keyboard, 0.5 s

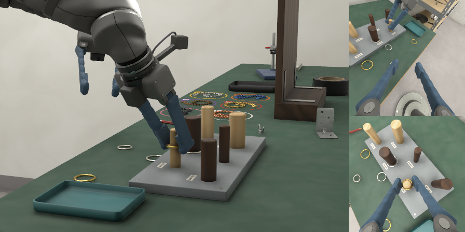R 2 267 1016, 37 86 35, 70 -1 -71, 31. L -161 203 1240, 9 65 -75, -97 -12 -22, 50. Camera 332, 0 21 98, 100 0 0

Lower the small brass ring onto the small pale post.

R> d1 f19 w1 k4 j4 x8
